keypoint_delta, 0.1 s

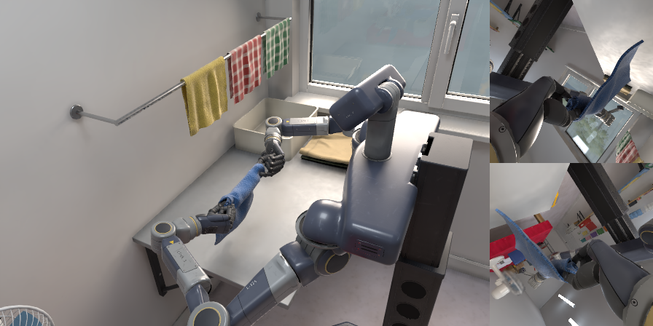R -2 771 1091, -66 -8 -75, 67 37 -64, 1, tips 19 36 123, 16 60 125, 7 45 63, -10 43 56, -22 42 51. L -104 771 917, 33 -8 94, -88 -38 28, 2, tips 20 -35 124, 16 -59 125, 7 -45 62, -10 -43 56, -22 -41 51. Base. Camera 1808, -4 56 83, 100 7 0

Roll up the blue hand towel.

R498508501509491494500493502t497507498i501490497m500500501r500500500l500500500 L499508501509491495499493499t497492497i502511496m500501500r500500500l500500500 B500500500
